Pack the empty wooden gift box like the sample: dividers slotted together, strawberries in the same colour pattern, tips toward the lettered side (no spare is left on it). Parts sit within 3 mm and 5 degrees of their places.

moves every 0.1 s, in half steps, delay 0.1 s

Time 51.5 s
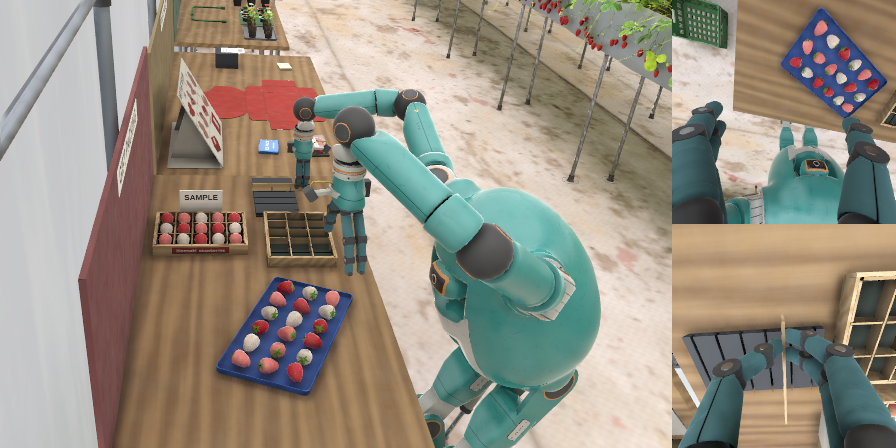C530 R493737718500600497515497401000t500492645i512507646m488506647e566669720 L516669525500600500468500595126t500575645i512426647m488426647e572646489

R530502386494502499500
R530502386494500499500
R532502385494500499500
R530502386
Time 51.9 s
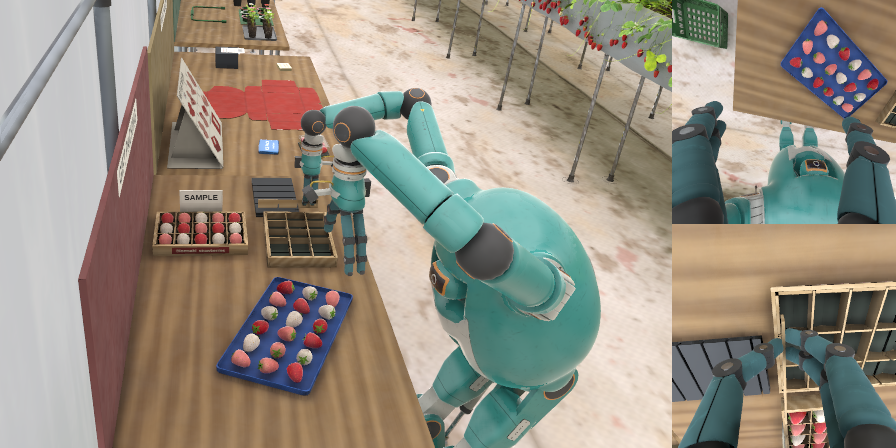C530 R500738693500600495514495401000t500492645i512507646m488506647e570668720 L516669525500600500468500595126t500575645i512426647m488426647e572646489

R530500386494502499500
R529500387493502497500e467510499
R529502392e456514497
R528502400496500498500e451512493
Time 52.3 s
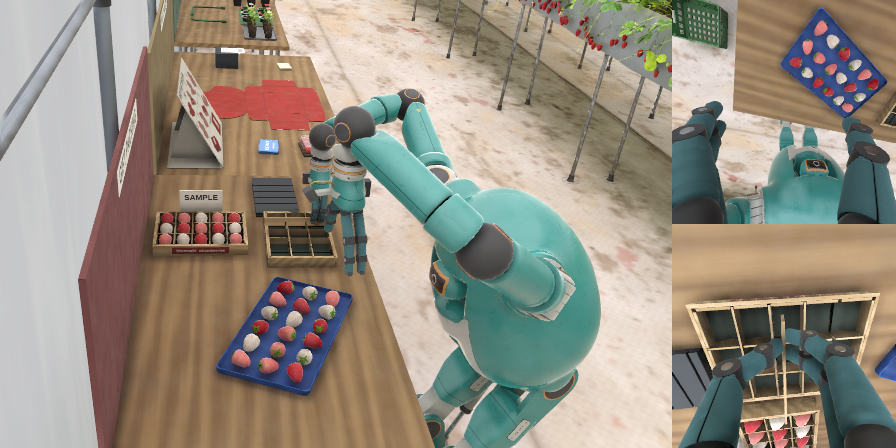C530 R506738668500600492513492401000t500492645i512507646m488506647e565668720 L516669525500600500468500595126t500575645i512426647m488426647e572646489

R520508427
R510514459497500500500
R503510483
R500504497
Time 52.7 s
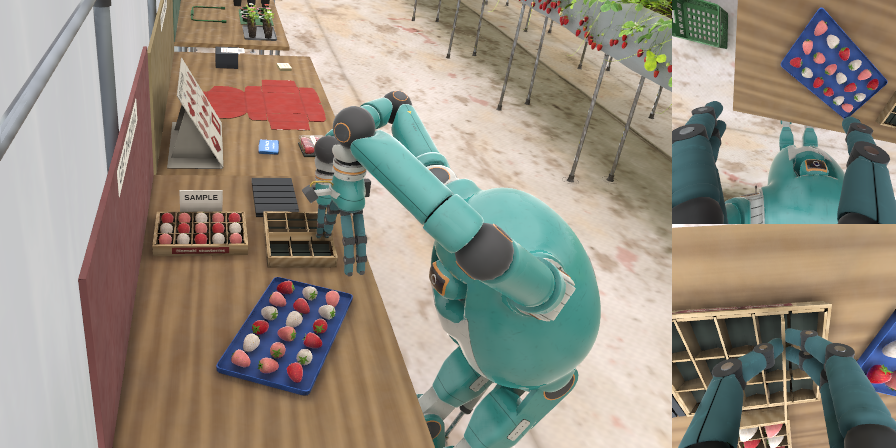C530 R510740655501600491513491401000t500492645i512507646m488506647e556671718 L516669525500600500468500595126t500575645i512426647m488426647e572646489

hold
R500500500
hold
R501504492501498502500
R503508483504496502500
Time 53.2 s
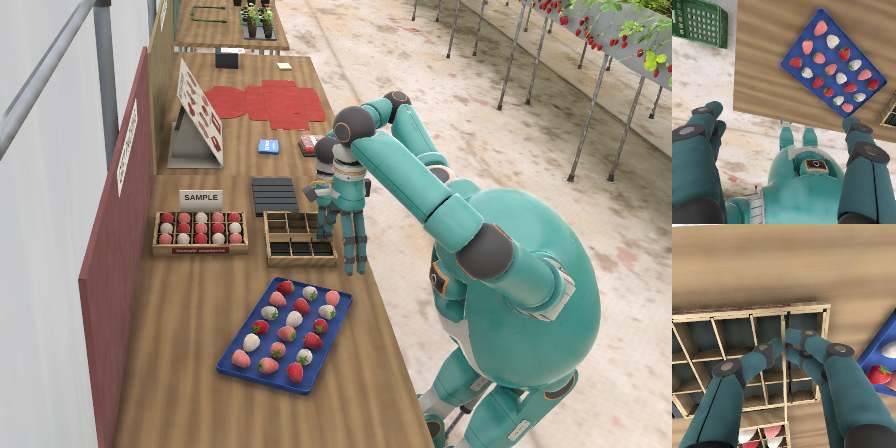C530 R510740655501600490513490401000t500492645i512507646m488506647e556671718 L516669525500600500468500595126t500575645i512426647m488426647e572646489

R502510486506496501500
R500510493
R500510497
R500510500
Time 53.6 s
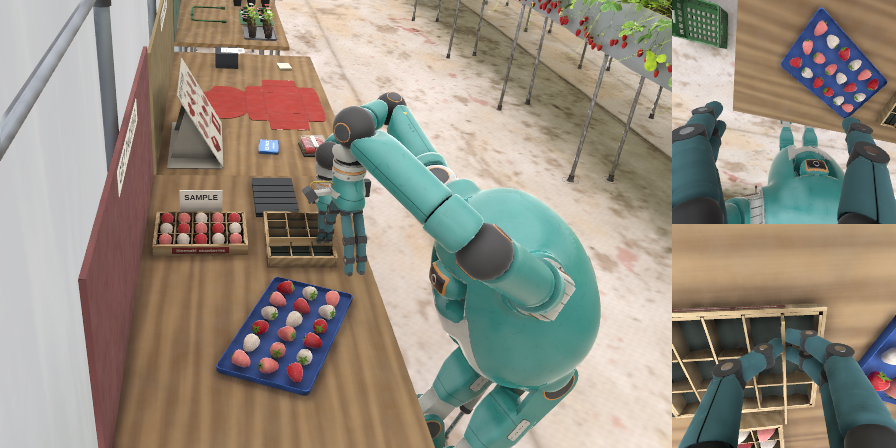C530 R511742652500600493516493401000t500492645i512507646m488506647e552671717 L516669525500600500468500595126t500575645i512426647m488426647e572646489

hold
hold
hold
R500510500
